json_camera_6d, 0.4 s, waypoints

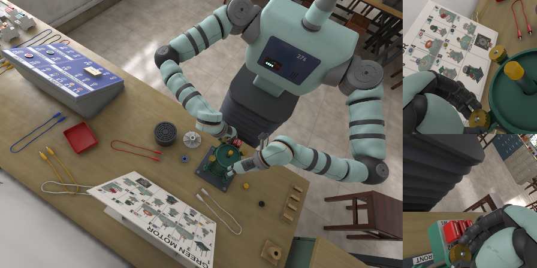R 92 20 777, -15 43 89, 98 -3 18, 17, tips 13 25 104, 20 54 105, 5 55 105. L 126 140 724, -14 43 89, 93 -26 27, 17, tips 11 -25 104, 21 -54 105, 5 -55 104. Base. Camera 1659, 15 -43 -89
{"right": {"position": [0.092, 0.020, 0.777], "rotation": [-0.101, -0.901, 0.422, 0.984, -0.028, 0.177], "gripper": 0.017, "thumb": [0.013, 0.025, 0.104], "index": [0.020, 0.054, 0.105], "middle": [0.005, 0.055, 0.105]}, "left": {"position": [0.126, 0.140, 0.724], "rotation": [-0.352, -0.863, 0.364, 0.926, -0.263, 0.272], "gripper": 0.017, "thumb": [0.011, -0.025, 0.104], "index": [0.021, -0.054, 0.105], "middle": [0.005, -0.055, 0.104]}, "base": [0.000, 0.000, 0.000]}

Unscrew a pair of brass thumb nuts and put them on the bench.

{"right": {"position": [0.093, 0.020, 0.776], "rotation": [-0.368, -0.857, 0.361, 0.919, -0.275, 0.283], "gripper": 0.002, "thumb": [0.014, 0.041, 0.099], "index": [0.019, 0.047, 0.103], "middle": [0.005, 0.047, 0.102]}, "left": {"position": [0.126, 0.141, 0.723], "rotation": [-0.590, -0.761, 0.272, 0.793, -0.482, 0.371], "gripper": 0.002, "thumb": [0.015, -0.043, 0.098], "index": [0.019, -0.047, 0.102], "middle": [0.005, -0.047, 0.102]}, "base": [0.000, 0.000, 0.000]}
